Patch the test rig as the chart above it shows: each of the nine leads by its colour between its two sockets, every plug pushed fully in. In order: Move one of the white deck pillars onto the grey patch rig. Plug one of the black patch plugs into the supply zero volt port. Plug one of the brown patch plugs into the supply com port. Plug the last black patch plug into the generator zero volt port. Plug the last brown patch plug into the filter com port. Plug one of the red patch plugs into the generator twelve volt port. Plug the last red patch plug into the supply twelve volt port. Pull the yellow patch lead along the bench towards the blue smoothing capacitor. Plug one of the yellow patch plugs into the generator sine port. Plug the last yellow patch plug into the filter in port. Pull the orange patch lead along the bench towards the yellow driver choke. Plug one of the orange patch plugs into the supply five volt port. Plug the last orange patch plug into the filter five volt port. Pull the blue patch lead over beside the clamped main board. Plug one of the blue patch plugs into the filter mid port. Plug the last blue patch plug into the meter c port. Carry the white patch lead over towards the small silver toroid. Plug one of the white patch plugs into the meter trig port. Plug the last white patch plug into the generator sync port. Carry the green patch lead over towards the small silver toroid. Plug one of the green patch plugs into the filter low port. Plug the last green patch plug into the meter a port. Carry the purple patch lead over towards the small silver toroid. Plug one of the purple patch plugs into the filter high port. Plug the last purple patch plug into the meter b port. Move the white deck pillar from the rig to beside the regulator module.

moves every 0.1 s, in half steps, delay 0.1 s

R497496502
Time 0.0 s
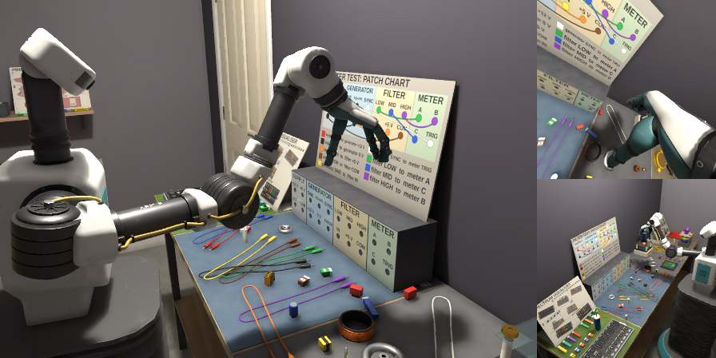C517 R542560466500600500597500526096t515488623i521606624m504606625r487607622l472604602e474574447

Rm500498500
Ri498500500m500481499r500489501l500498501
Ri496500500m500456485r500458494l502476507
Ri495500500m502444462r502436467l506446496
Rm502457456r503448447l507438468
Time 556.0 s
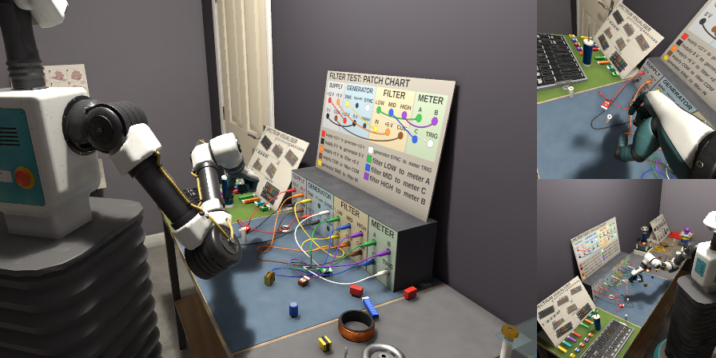C517 R470611547482598511553500585025t517519606i516574608m507544574r490540566l479539559e463605451

hold
hold
R497498502
hold
hold
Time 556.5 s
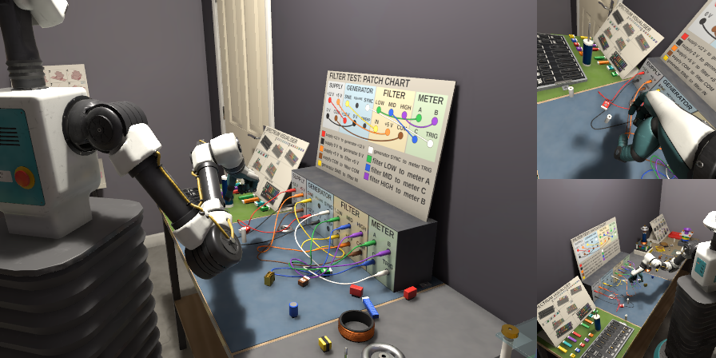C517 R470611547482598511553500585025t517519606i516574608m507544574r490540566l479539559e463604451

hold
R497498502
hold
hold
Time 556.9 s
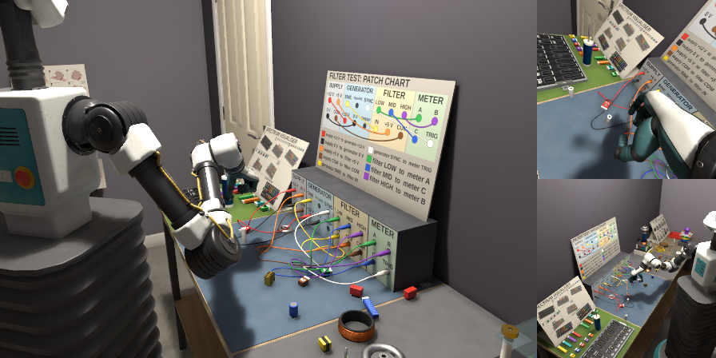C517 R470611547482598511553500585025t517519606i516574608m507544574r490540566l479539559e463605451

hold
hold
hold
hold
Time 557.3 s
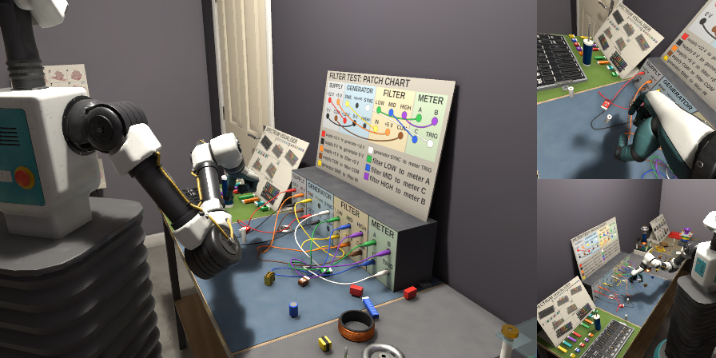C517 R470611547482598511553500585025t517519606i516574608m507544574r490540566l479539559e463605451

done
